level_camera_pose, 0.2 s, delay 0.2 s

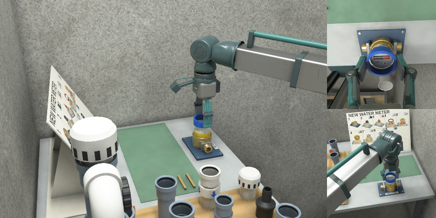R 117 491 992, 0 100 0, -29 0 96, 58. Camera 594, -1 42 91, 100 1 0
R529623498500600500471500596058

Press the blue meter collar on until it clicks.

R529626498500600500471500596048
